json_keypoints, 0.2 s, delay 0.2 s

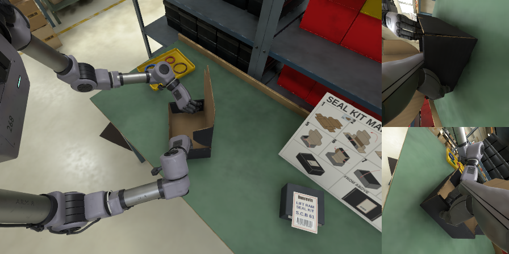R 416 -31 59, 22 4 -97, 6 100 6, 3, tips 16 38 123, 21 56 125, 5 55 124, -11 54 121, -29 52 109. L 532 190 29, 71 -9 -70, 19 98 6, 3, tips 11 -37 123, 21 -55 124, 5 -55 124, -11 -55 121, -29 -54 109. Base. Camera 400 -399 841, 9 52 -85, 96 -27 -6
{"right": {"points": [389.0, -35.6, 176.1, 414.9, -42.0, 58.6, 416.3, -19.2, 59.9], "thumb": [15.7, 38.0, 123.2], "index": [21.3, 56.5, 125.1], "middle": [5.0, 55.5, 123.9], "ring": [-11.4, 54.0, 120.8], "little": [-29.2, 52.4, 108.9]}, "left": {"points": [447.0, 200.9, 113.4, 534.0, 201.2, 30.0, 529.6, 178.4, 28.6], "thumb": [11.1, -36.7, 123.0], "index": [21.1, -55.0, 124.4], "middle": [5.0, -55.0, 123.8], "ring": [-11.4, -54.5, 121.2], "little": [-29.4, -53.5, 108.6]}, "base": [0.0, 0.0, 0.000]}

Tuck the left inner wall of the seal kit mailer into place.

{"right": {"points": [386.4, -35.3, 168.4, 411.6, -40.7, 50.7, 412.8, -20.7, 51.8], "thumb": [21.2, 75.5, 101.5], "index": [19.2, 33.9, 114.1], "middle": [5.0, 46.1, 119.1], "ring": [-11.4, 50.0, 119.1], "little": [-29.3, 51.0, 109.0]}, "left": {"points": [444.4, 206.8, 110.6, 532.9, 199.8, 29.2, 528.9, 180.2, 29.0], "thumb": [20.3, -75.3, 101.5], "index": [20.1, -35.8, 115.7], "middle": [5.0, -46.8, 120.1], "ring": [-11.4, -49.6, 119.2], "little": [-29.7, -52.8, 108.3]}}
